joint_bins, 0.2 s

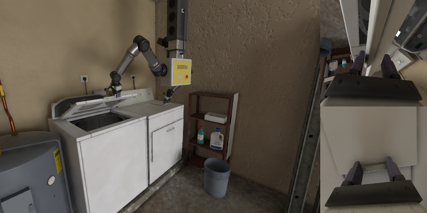R joints 68 47 -120 120 -159 59 92, 389 -206 1020, 40 7 -91, 18 -98 0, 60. L joints 38 137 -100 110 -14 36 15, 72 655 1263, 41 -16 -90, 91 17 38, 44. Torso joints 611. Base. Camera -1152 1168 1465, 75 -62 -24, -64 -77 0

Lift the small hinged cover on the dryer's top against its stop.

136 130 129 134 141 131 122 146 108 137 155 129 129 136 145 113 130 128 128 128
